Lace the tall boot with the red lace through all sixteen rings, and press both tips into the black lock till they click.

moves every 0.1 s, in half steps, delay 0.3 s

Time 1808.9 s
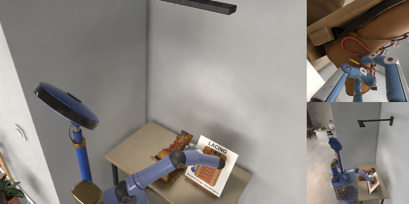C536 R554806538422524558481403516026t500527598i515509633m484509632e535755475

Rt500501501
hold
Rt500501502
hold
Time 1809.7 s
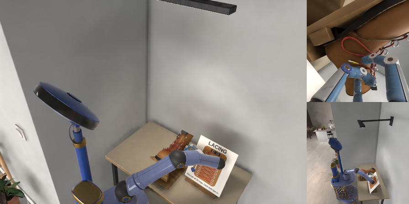C536 R554806538422524558481403516026t500527599i515509633m484509632e535755475

hold
Rt500500501
Rt500500501
Rt500500502
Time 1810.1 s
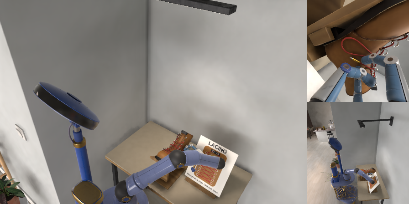C536 R554806538422524558481403516026t500527598i515509633m484509632e535755475

hold
hold
Rt500500498
Rt500488514i495497500m505497500
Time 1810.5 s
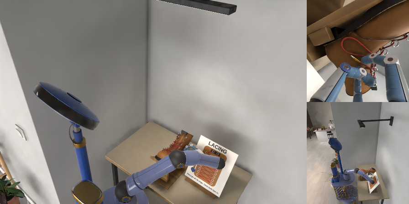C536 R554806538422524558481403516026t500527600i515509633m484509632e535755475

R504496500t500466531
R509494500t500467530
R510496498
R508498497t500486508
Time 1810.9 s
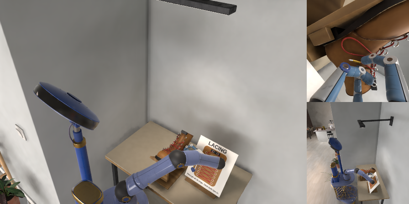C536 R554806538422524558481403516014t500516613i512507633m487507632e535755475

Rm501500500
hold
hold
R500498500t500500502
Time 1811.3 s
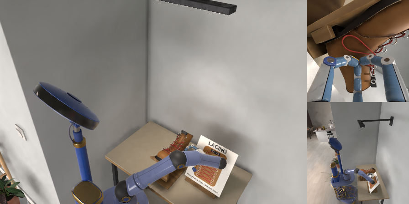C536 R556805538422524558481403516008t500489632i510506633m489506632e536756475

Rt500504503
Rt500508498
Rt500510495
Rt500510494
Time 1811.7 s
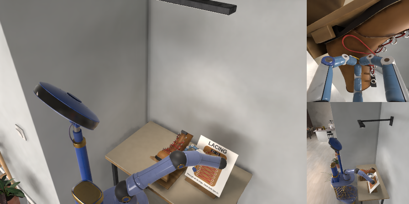C536 R556805538422524558481403516008t500489634i510506633m489506633e536756475

Rt500510494
Rt500509494
Rt500509494
Rt500509494
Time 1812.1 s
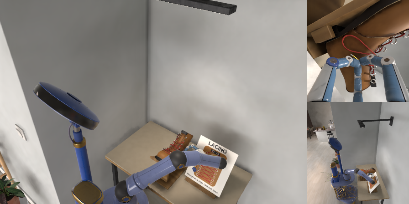C536 R556805538422524558481403516001t500499631i510507633m489507633e536756475

Rt500509493
Rt500509493
Rt500509493
Rt500508492
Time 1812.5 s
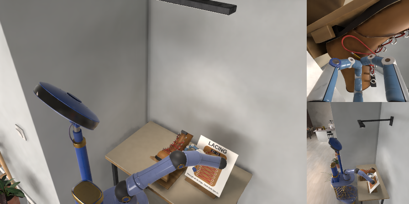C536 R556805538422524558481403516006t500504628i512508634m488508633e536756475

Rt500508492i499499499
Rt500508492
Rt500507492
Rt500507491
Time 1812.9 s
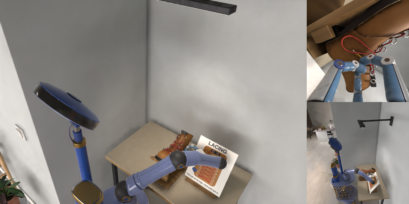C536 R556805538422524558481403516011t500515618i511506633m489506633e536756475

Rt500507491
Rt500506492
Rt500503494
hold
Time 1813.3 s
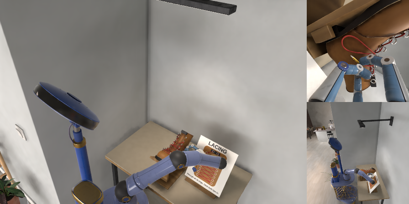C536 R556805538422524558481403516017t500524608i510506633m489506633e536756475

Rt500500497
hold
Rt500501499
hold
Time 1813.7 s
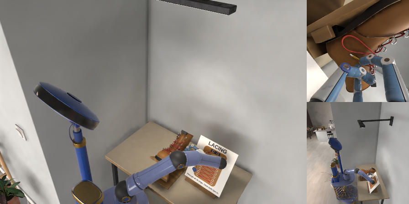C536 R556805538422524558481403516019t500527601i510506633m489506633e536756475

Rt500500498
Rt500499499
hold
Rt500499499
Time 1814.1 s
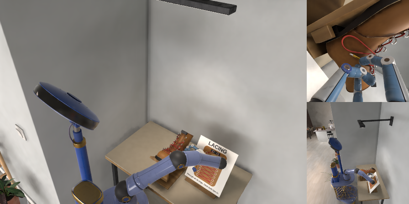C536 R556805538422524558481403516019t500528600i510506633m489506633e536756475

hold
Rt500500499
hold
Rt500501501
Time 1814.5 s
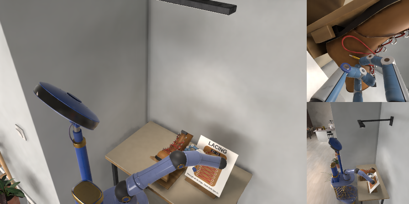C536 R556805538422524558481403516018t500527599i510506633m489506633e536756475

hold
hold
Rt500499499
hold
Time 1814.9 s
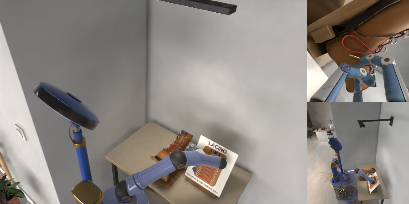C536 R556805538422524558481403516019t500528600i510506633m489506633e536756475

hold
Rt500500499
hold
hold
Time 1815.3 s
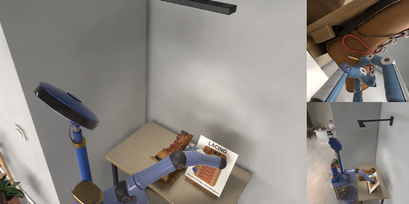C536 R556805538422524558481403516018t500527598i510506633m489506633e536756475

Rt500500501
hold
Rt500501502
hold
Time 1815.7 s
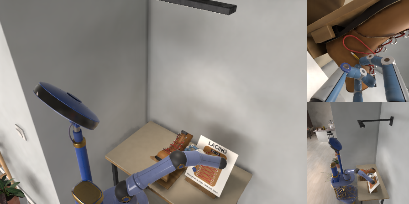C536 R556805538422524558481403516018t500527598i510506633m489506633e536756475

Rt500500499
Rt500499499
hold
Rt500499499
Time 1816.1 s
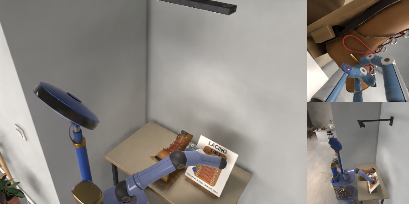C536 R556805538422524558481403516019t500528599i510506633m489506633e536756475

Rt500500499
hold
Rt500501501
hold
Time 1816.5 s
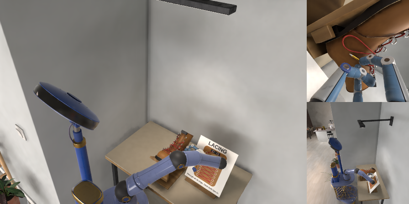C536 R556805538422524558481403516018t500527598i510506633m489506633e536756475

Rt500501502
hold
Rt500499499
Rt500499499
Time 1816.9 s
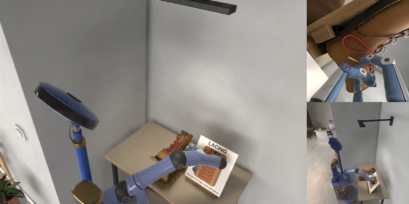C536 R556805538422524558481403516019t500528599i510506633m489506633e536756475

hold
Rt500500499
hold
Rt500500501
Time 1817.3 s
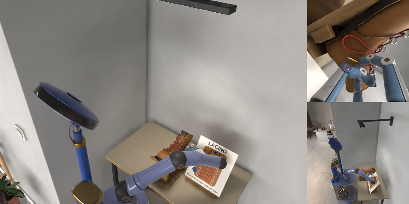C536 R556805538422524558481403516018t500527598i510506633m489506633e536756475

Rt500500501
Rt500500502
hold
hold
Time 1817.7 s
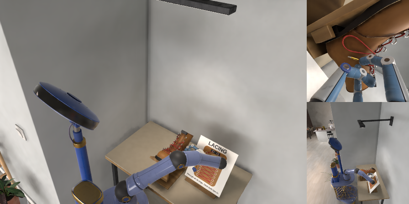C536 R556805538422524558481403516018t500527599i510506633m489506633e536756475

Rt500500498
hold
R500502500500502496500
R498508499496506489500
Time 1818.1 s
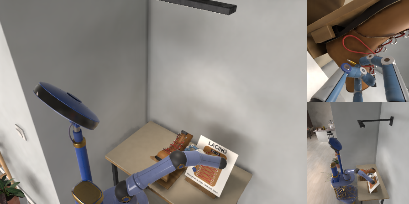C536 R556805538422524558481403516018t500527599i510506633m489506633e536756475

R494510499494506489500
R489508506494504493500t500500501
R490506508
R493502506t500500502
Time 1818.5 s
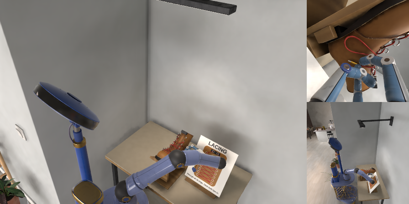C536 R555807538426529560477404518018t500527597i511506633m489506633e534753474

hold
hold
R499500497t500500498
R498500495t500499498
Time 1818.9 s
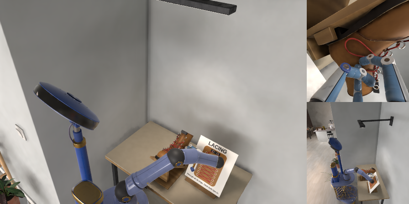C536 R554808539426531560476405520018t500527599i511506633m490506632e533752475

R498500495
R498498495
R496498494
R497498492t500501500
